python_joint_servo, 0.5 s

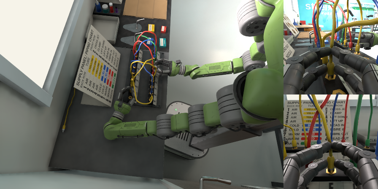R joints -15 -52 28 87 -9 36 80, 410 -107 875, 96 26 7, 26 -96 2, 0, tips 18 -6 144, 18 7 145, -18 12 145, -18 -13 146. L joints 20 19 11 40 141 -144 33, 488 96 876, -2 -100 5, -100 2 -3, 0, tips 19 7 145, 18 -6 145, -18 -12 146, -18 13 145. Torso joints 712. Base. Camera 306 462 1776, 11 -37 -92, -93 -36 3
right.servo_j([-0.270, -0.904, 0.491, 1.519, -0.156, 0.627, 1.389])
right.gripper.move(0.000)
right.move_thumb(0.018, -0.006, 0.144)
right.move_index(0.018, 0.007, 0.145)
right.move_middle(-0.018, 0.012, 0.145)
right.move_ring(-0.018, -0.013, 0.146)
left.servo_j([0.347, 0.325, 0.184, 0.692, 2.469, -2.506, 0.581])
left.gripper.move(0.000)
left.move_thumb(0.019, 0.007, 0.145)
left.move_index(0.018, -0.006, 0.145)
left.move_middle(-0.018, -0.012, 0.146)
left.move_ring(-0.018, 0.013, 0.145)
torso.move(0.712)
base.move(0.000, 0.000, 0.000)

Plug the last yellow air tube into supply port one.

right.servo_j([-0.269, -0.904, 0.489, 1.518, -0.159, 0.633, 1.389])
right.gripper.move(0.023)
right.move_thumb(0.018, -0.020, 0.147)
right.move_index(0.018, 0.019, 0.146)
right.move_middle(-0.018, 0.019, 0.146)
right.move_ring(-0.018, -0.019, 0.147)
left.servo_j([0.348, 0.330, 0.182, 0.687, 2.471, -2.510, 0.581])
left.gripper.move(0.022)
left.move_thumb(0.018, 0.019, 0.147)
left.move_index(0.018, -0.019, 0.147)
left.move_middle(-0.018, -0.019, 0.147)
left.move_ring(-0.018, 0.019, 0.146)
